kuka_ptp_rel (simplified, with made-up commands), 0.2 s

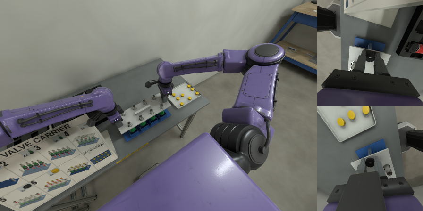R joints 124 65 44 117 -59 -84 172, 444 -293 127, 0 0 -100, -98 21 0, 26. L joints 109 15 63 100 -52 -78 13, 440 0 127, 0 0 -100, 100 7 0, 27. Torso joints 824. Base. Head -33 56. Camera 110 -39 668, 47 -30 -83, -54 -84 0

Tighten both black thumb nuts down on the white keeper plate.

R: GRIP(0.0)
L: PTP_REL {A1 -0.06, A2 0.03, A3 0.06, A4 0.00, A5 -0.03, A6 -0.07, A7 0.04}
L: GRIP(0.5)
